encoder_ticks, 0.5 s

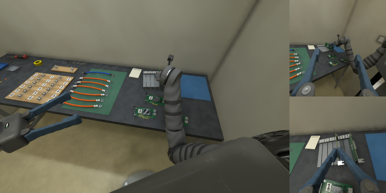R joints 16 -5 5 124 132 106 -27, 594 -309 96, 75 -22 -63, -32 -95 -4, 0. L joints -3 34 14 142 -98 74 -45, 372 129 268, 33 -94 -7, -93 -33 17, 124. Camera 93 -25 572, 61 -21 -77, -33 -94 0
2228,1994,2106,3456,3554,3260,1746,0,2015,2435,2208,3661,937,2890,1537,124

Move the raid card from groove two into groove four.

2205,1986,2113,3440,3580,3203,1772,0,2014,2435,2208,3661,937,2890,1537,124
